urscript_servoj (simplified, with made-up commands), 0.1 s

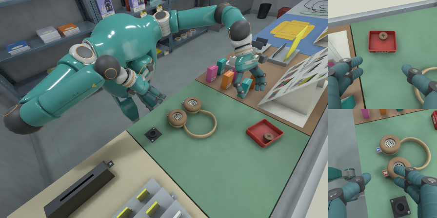R joints 76 77 -30 133 104 -69 85, 397 -97 171, 11 61 -79, 98 -20 -1, 40, tips 0 -29 146, 12 28 146, -12 29 147. L joints 103 69 -65 98 -106 66 -51, 656 178 152, 55 -19 -81, -32 -95 0, 69, tips 0 44 145, 12 -43 146, -12 -43 146. Torso joints 404. Base. Camera 775 -363 578, -54 41 -74, 68 73 -10
right: servoj([1.3318, 1.3484, -0.5188, 2.3161, 1.8165, -1.1993, 1.4874])
right: rq_move(174)
right: set_thumb([0.000, -0.029, 0.146])
right: set_index([0.012, 0.028, 0.146])
right: set_middle([-0.012, 0.029, 0.147])
left: servoj([1.7930, 1.1988, -1.1396, 1.7181, -1.8494, 1.1492, -0.8871])
left: rq_move(115)
left: set_thumb([0.000, 0.044, 0.145])
left: set_index([0.012, -0.043, 0.146])
left: set_middle([-0.012, -0.043, 0.146])
set_torso([0.404])
set_base([0.000, 0.000, 0.0000])

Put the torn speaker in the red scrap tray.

halt
